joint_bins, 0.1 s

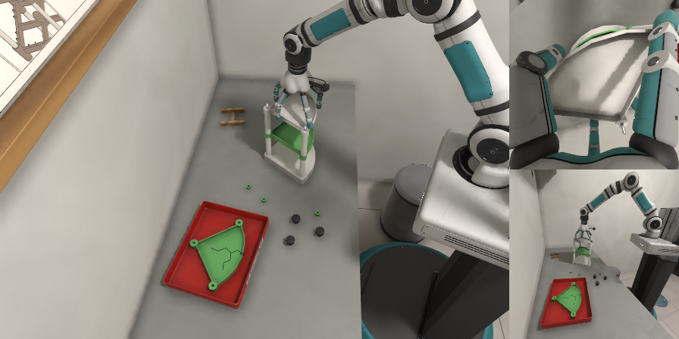R joints 12 36 94 0 50 -43, 622 -122 256, 0 0 -100, 86 51 0, 134, tips 0 -76 147, 107 -35 135, 45 61 147, -43 60 147, -106 -35 135. Torso joints 706. Base. Camera 233 787 1110, 34 -54 -77, -88 -48 -5

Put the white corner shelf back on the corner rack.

128 125 128 128 132 128 226 128 126 128 130 127 127 130 130 128 126 130 128 127 128 127 128 128 128 128
